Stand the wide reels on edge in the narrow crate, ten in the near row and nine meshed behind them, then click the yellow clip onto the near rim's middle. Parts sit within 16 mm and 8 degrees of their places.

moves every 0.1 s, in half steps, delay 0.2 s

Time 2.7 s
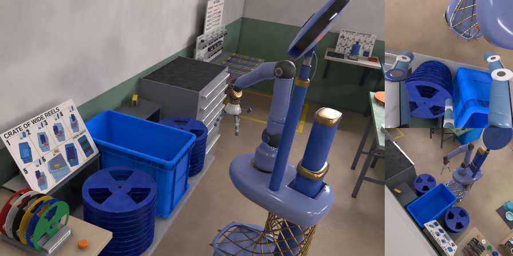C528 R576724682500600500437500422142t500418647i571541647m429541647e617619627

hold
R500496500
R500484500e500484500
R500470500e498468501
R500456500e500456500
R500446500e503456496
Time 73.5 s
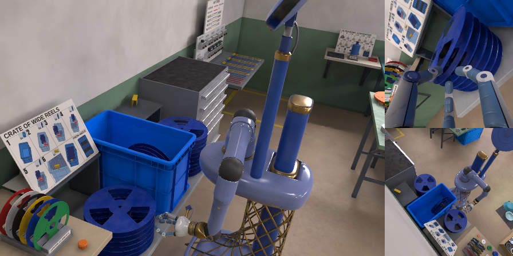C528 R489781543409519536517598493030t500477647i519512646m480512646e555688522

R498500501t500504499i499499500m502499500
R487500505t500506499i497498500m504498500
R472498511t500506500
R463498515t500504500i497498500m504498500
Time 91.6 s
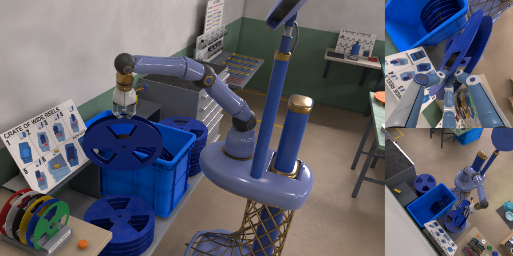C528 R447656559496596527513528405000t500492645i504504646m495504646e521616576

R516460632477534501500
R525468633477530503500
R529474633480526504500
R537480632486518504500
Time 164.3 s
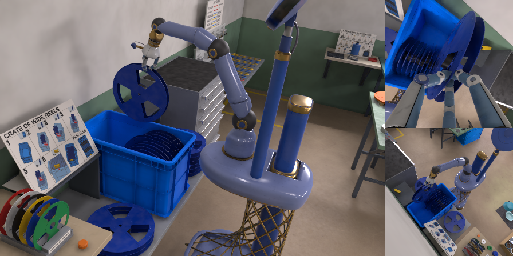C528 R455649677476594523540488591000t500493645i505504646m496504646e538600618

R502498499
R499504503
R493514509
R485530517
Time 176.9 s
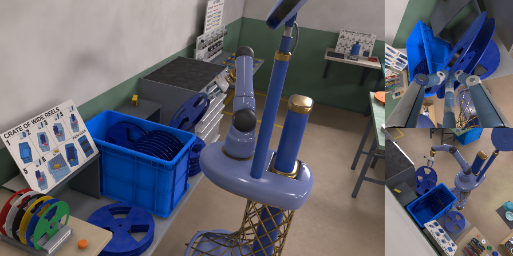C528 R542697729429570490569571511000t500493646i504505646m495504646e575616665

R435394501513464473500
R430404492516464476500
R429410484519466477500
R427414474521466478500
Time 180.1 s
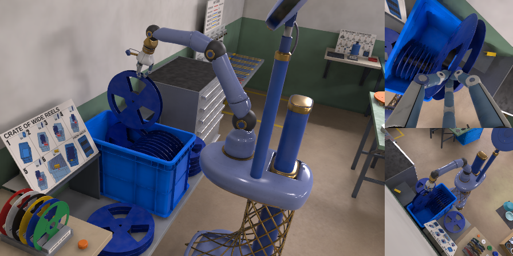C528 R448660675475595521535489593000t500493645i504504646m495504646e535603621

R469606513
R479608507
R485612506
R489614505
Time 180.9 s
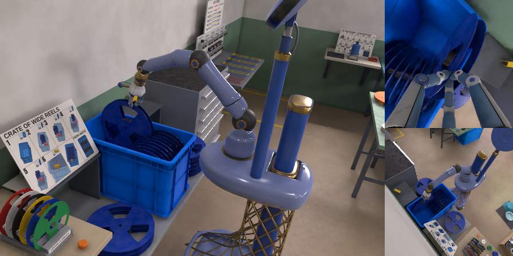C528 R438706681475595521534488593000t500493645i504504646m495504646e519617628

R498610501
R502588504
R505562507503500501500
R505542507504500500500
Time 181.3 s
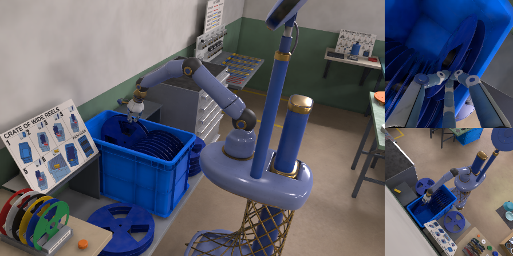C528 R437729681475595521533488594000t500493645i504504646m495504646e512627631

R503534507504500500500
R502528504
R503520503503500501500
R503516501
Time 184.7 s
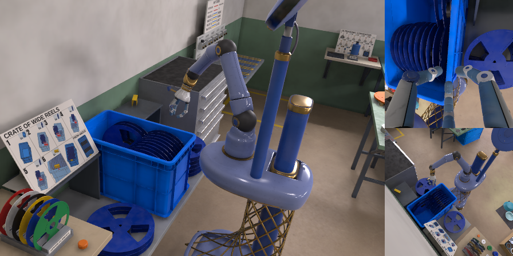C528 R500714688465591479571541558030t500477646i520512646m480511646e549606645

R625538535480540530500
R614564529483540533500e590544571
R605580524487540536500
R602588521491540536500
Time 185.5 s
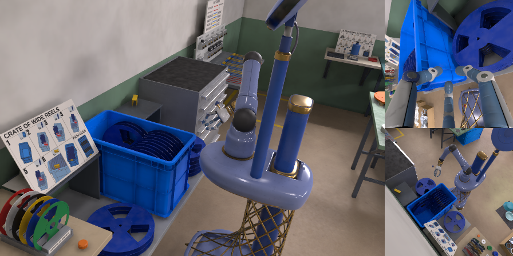C528 R547737701419558494558581505030t500477646i520512646m480511646e587623670

R571612510505536533500
R549628504505530528500
R527636497505526522500
R512634497506522519500
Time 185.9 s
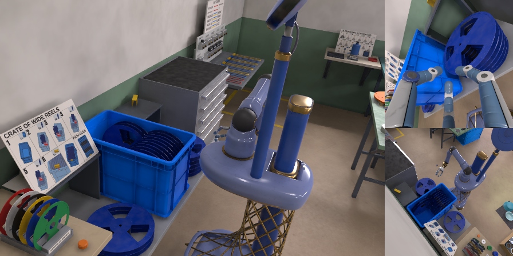C528 R564758705408535519534594494030t500477646i520512646m480511646e612653676

R488614503504518514500
R467588509502514510500
R456552514502510506500
R459524515501506502500
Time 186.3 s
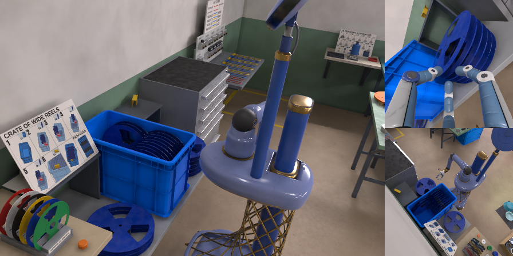C528 R565783705408521532520598493030t500477646i520512646m480511646e621687673

R474508511
R489500505
hold
hold
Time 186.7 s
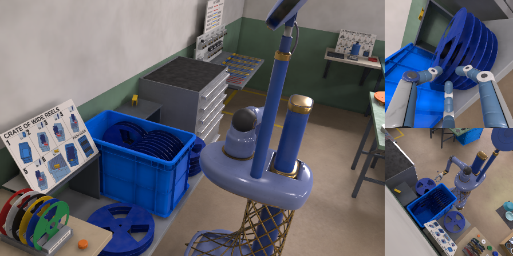C528 R558789708409519536517598493030t500477646i520512646m480511646e618697673

R483500507t500502500i499499500m502499500
R468500511t500504500i497498500m504498500
R460500514
R460500514t500504500i497498500m504498500
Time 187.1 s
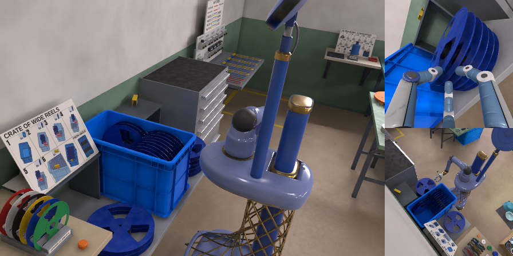C528 R556789708409519536518598493029t500478646i520512646m481511646e618696673

R467500514t500504500i497498500m504498500
R472500511t500504500i497498500m504498500
R482500508t500504500i497498500m504498500
R486500504t500504500i497498500m504498500
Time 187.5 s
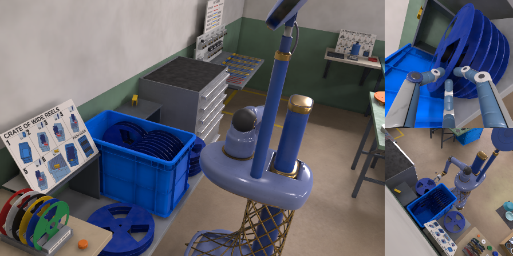C528 R548789711409519536518598493019t500483646i516509646m485508646e614697675

Rt500504500i497498500m504498500
Rt500504500i497498500m504498500
Rt500504500i496498500m504497500
Rt500504500m504497500
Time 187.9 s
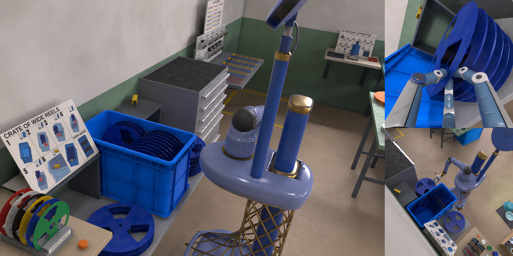C528 R546789712409519536518598493010t500488646i513507646m489506647e612697676

Rt500499500i496498500m505497500
Ri496498500m505497499
Ri496498500
Ri496497500
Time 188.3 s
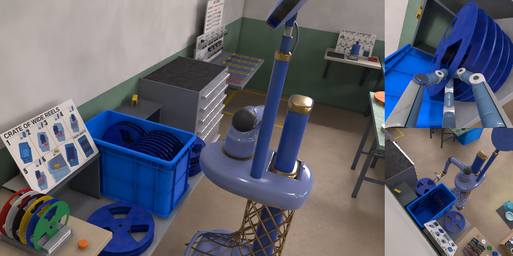C528 R546789712409519536518598493005t500489647i510506646m492505648e612697676

Rm502498499
Rt500515492i482489487m520488486
Rt500528482i468481469m534480467
R500496500t500535472i460477452m542476450
R501480502499500498500
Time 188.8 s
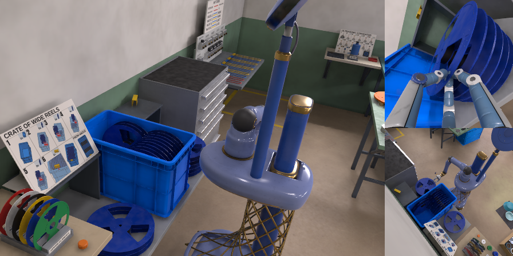C528 R546789712409519536518598493000t500490646i506503647m495503647e612697676

R503460501498500496500i462478454
R504436505498498494500t500532474
R503414507497496493500
R504388514495490487500
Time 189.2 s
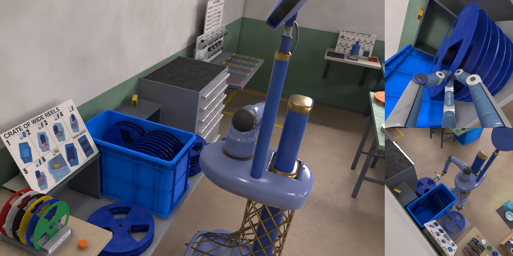C528 R546785712409521536519598492000t500492644i505503646m496503646e613692677

R504372520495484483500i462478455
R501364528493478479500
R499362533493474477500
R496362536495472476500
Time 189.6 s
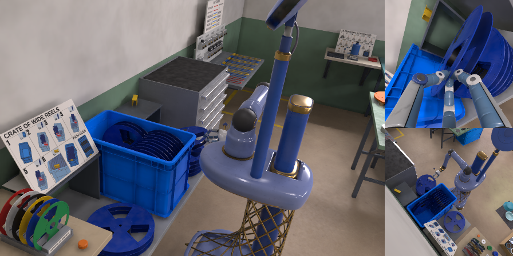C528 R547760716410533528531595491000t500492645i505503646m496503646e612665679

R492362538497472477500
R487362538497472477500m540476451
R484360535498470475500
R479362533500470474500
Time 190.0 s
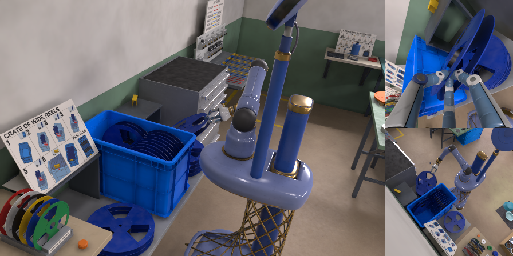C528 R546733722414550510550587495000t500492645i505504646m496503646e598635675

R476362531500470474500
R473362529502470473500
R467364525504468472500
R457370516508466473500
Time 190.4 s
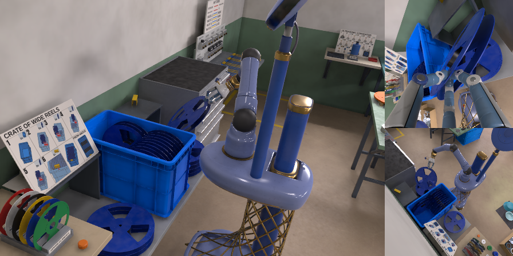C528 R543705728426567493566575506000t500492645i505504646m496503646e584619666

R447380509511466474500
R437390500513466473500
R432402492515464474500
R428410484519464477500
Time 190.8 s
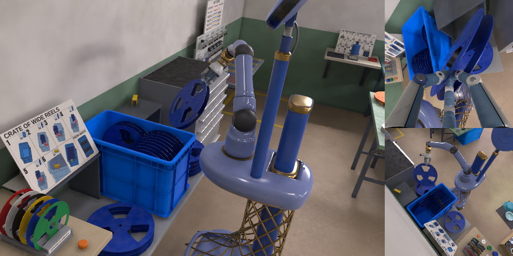C528 R534679731445581482576558528000t500492645i505503645m496503646e573614662

R427414476521466478500
R424420462524466479500
R417426452525466481500
R406438439524468486500
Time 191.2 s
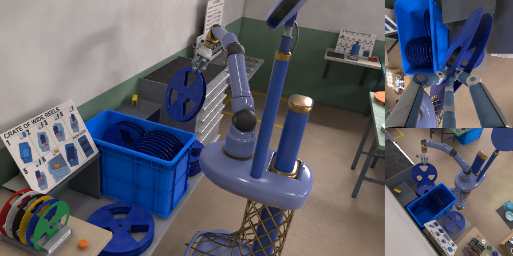C528 R520661727465592483575538554000t500492645i505503645m496503646e562613659

R397450430526470489500
R393460419526472494500
R395466414526474496500
R399472412524476496500
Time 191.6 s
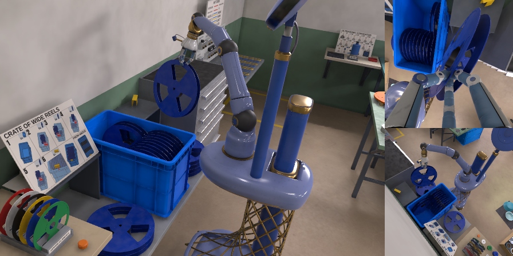C528 R500649714478597495563518576000t500492645i505503645m496503646e552608649

R402476409523478499500
R404484403520482501500
R409492399518486501500
R417500404514490503500
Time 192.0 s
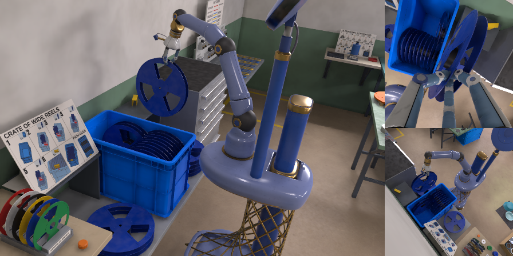C528 R479644696480598509549502587000t500492645i505503645m496503646e547602635

R425502414512492504500
R437506426509494505500
R445510434508494503500
R456512447506496504500
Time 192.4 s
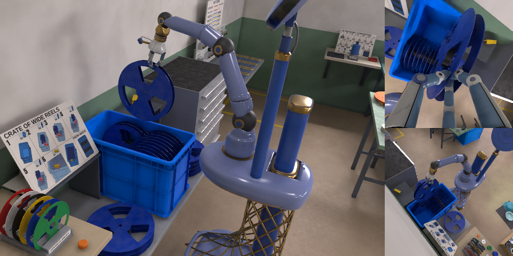C528 R462645677478596517543494590000t500492645i505503645m496503646e543599625

R465514458505496502500
R476512469503498503500
R483510479503498503500
R491506489
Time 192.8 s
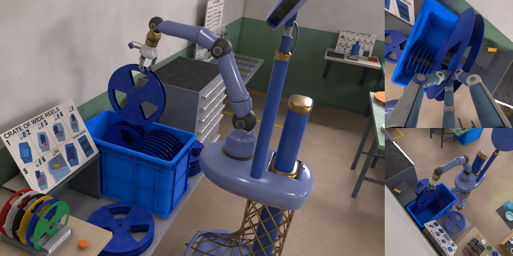C528 R453648667476595520540491591000t500492645i505503645m496503646e541599620

R498500496
hold
hold
hold
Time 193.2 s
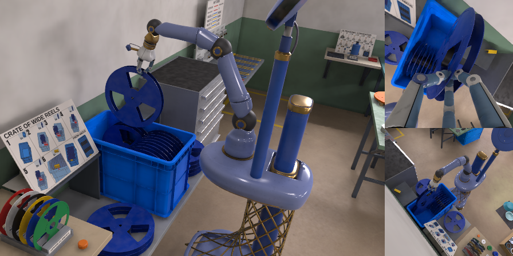C528 R451649665475595521540490591000t500492645i505503645m496503646e540599619

R493510505502500499500
R489524511
R481540517504502498500
R474552521504502500500e477516518
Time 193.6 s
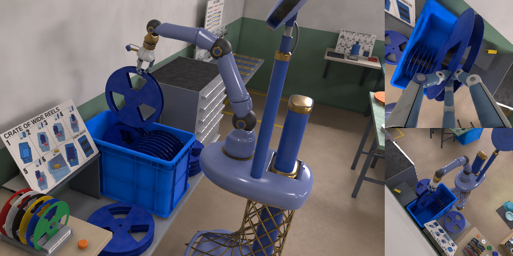C528 R450650665476595522540489591000t500492645i505503645m496503646e540599619

R469568524504502500500
R464582528504502500500
R463590522
R466592516
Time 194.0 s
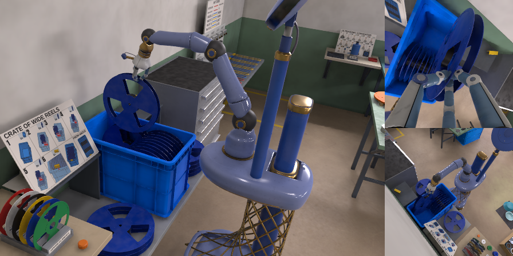C528 R444663670477594524541487590000t500492644i505503645m496503646e535603622

R474596511
R482598508
R487598505
R491600504
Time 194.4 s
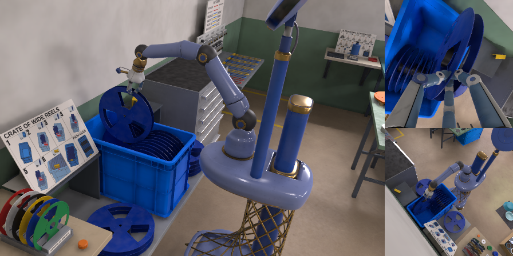C528 R438681673477594525541486590000t500492644i505503645m496503646e526610626

R493602503
R492600501
R494600500
R496600500
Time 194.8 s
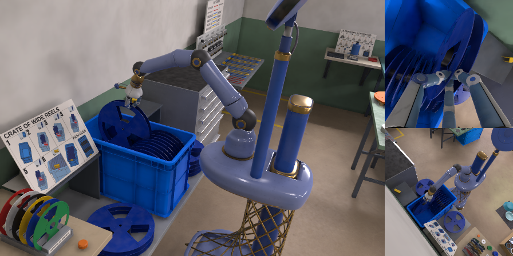C528 R435705674477594525541486590000t500492644i505503645m496503646e520616628

R496600502
R499598503e469546515
R502580504503502501500e477538512
R505560507e481530506
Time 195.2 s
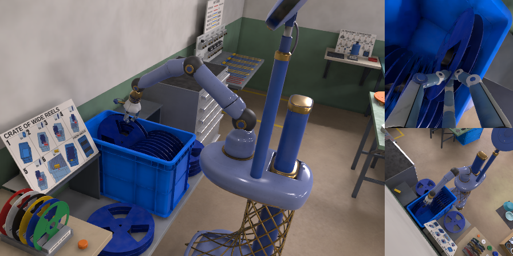C528 R434726675477594525541486590000t500492644i505503645m496503646e513625630

R505542507504500500500
R505534507
R502526504504500500500
R502522504
